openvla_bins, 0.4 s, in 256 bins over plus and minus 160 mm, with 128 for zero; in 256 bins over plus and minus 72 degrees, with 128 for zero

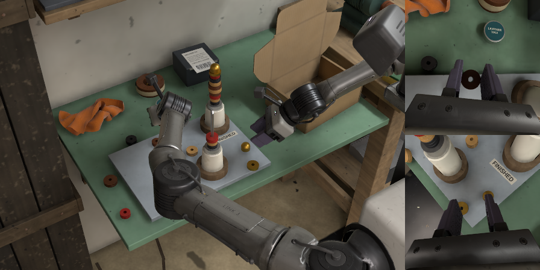R 152 0 1564, -69 50 52, 4 -69 72, 40. L -119 -58 1651, -27 6 96, 92 -28 27, 32. Base. Camera 1989, -1 -72 -69

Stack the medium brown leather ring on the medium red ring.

128 128 128 128 128 128 108 139 123 66 128 148 148 1 128 128 128
